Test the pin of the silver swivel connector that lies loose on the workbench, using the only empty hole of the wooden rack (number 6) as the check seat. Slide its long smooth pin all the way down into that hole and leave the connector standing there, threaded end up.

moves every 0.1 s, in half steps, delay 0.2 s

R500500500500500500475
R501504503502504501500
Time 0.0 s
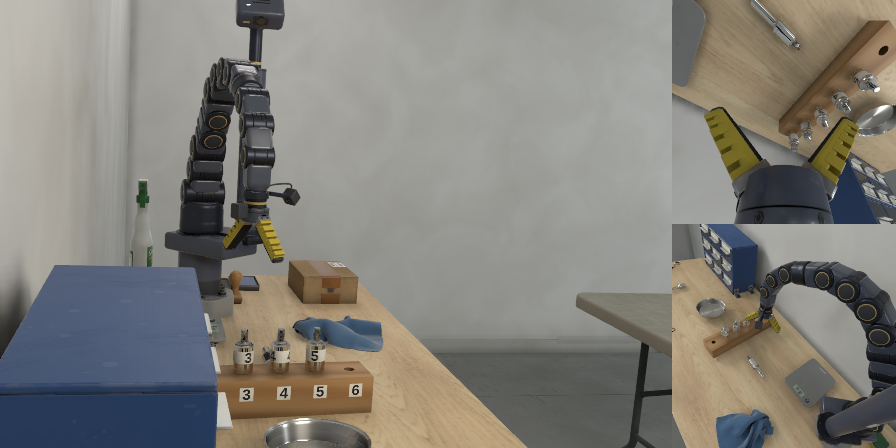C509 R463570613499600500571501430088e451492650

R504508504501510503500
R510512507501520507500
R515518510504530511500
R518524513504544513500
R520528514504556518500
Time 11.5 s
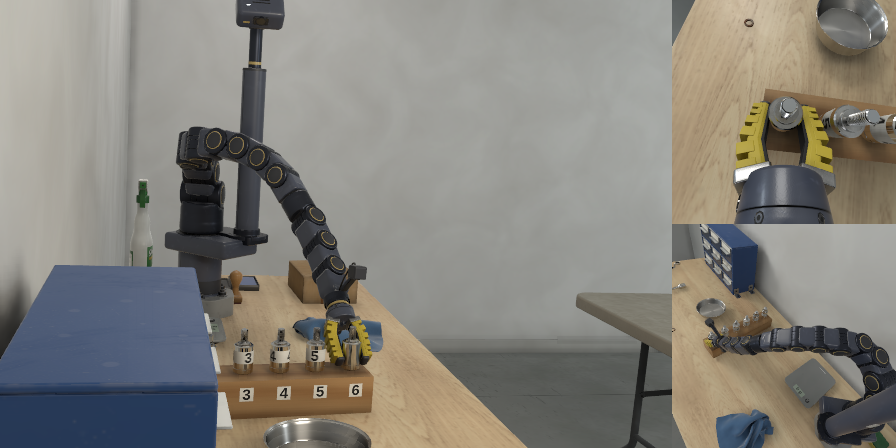C509 R508605589524564427406498467028e473539653

hold
R500500500500500500515
hold
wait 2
R498500504
R498500508
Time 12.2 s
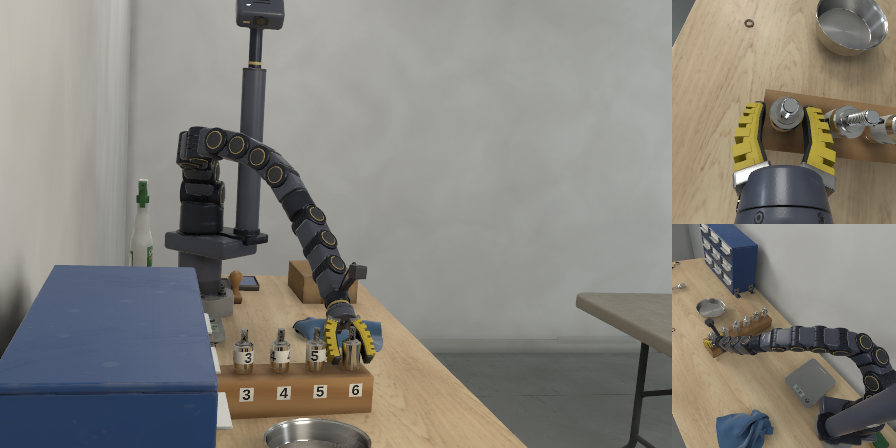C509 R508605589524564427406498467041e473539653

R499488515502500501500
R496468522e524460532
R495448524500500500512e529444544
R493438523e528440547
R498432521
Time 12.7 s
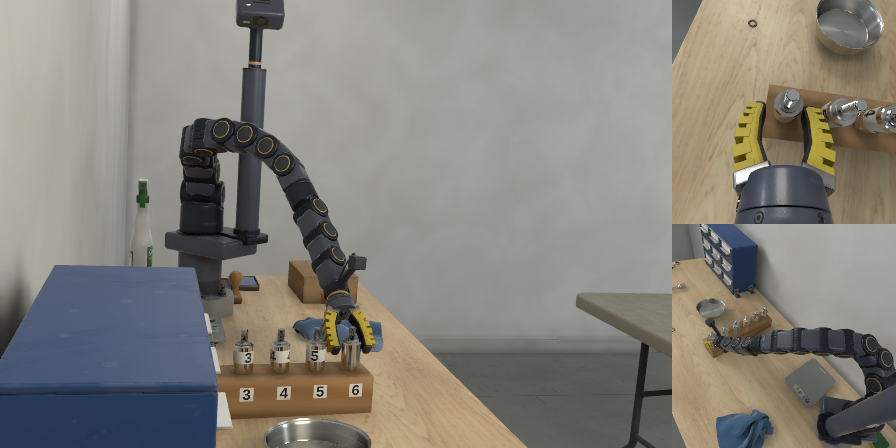C509 R507600593524564427406498467041e475535657

R496428518502500501500
R497428514
R497430510
R498442508500500500500
R499462506
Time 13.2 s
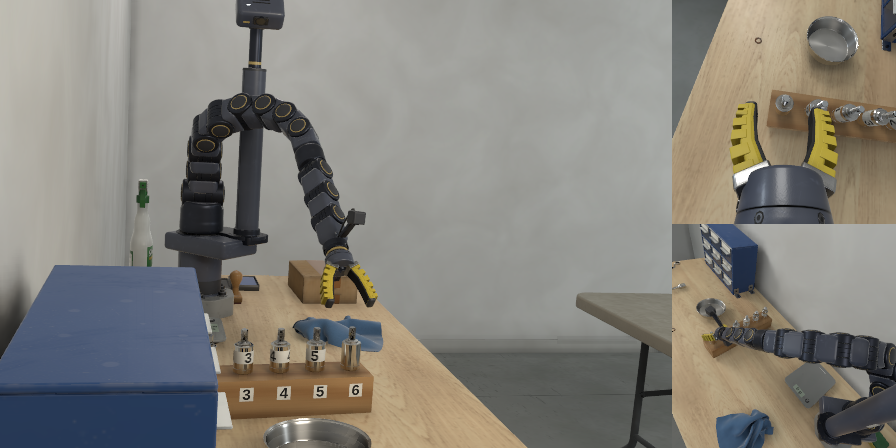C509 R505581598524564427406498467054e481518668

R500478504
R499492502
hold
hold
hold
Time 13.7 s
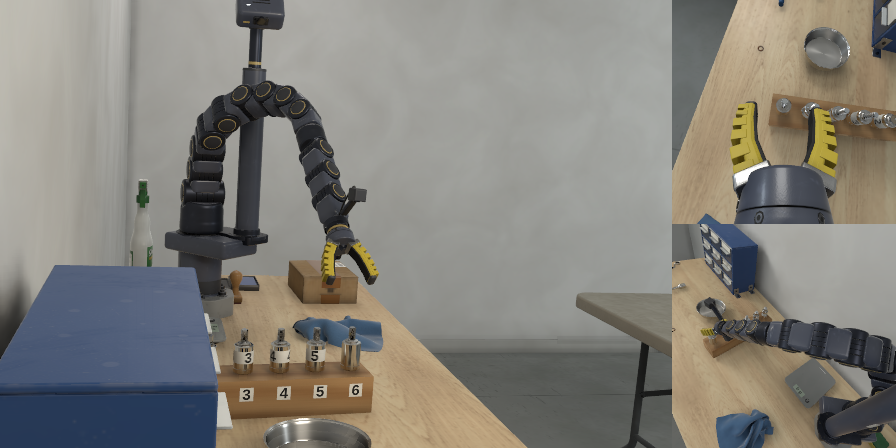C509 R505573599524564427406498467054e481509670

hold
hold
hold
hold
hold
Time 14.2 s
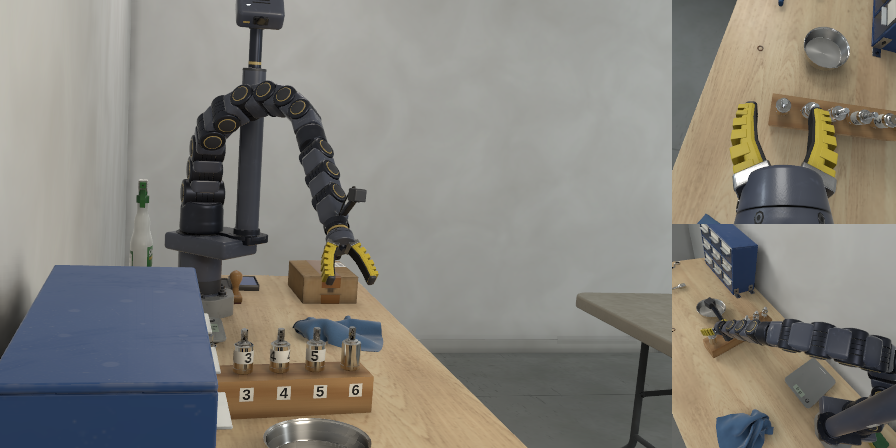C509 R505573599524564427406498467054e481509670

hold
hold
hold
hold
hold
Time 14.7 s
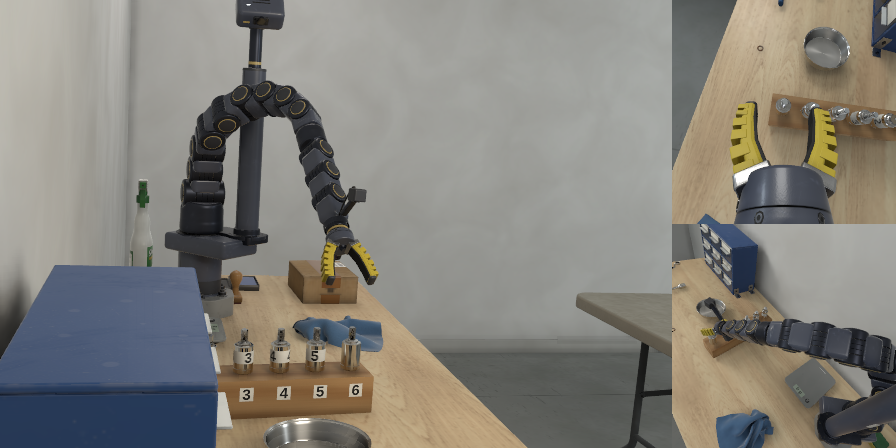C509 R505573599524564427406498467054e481509670

done
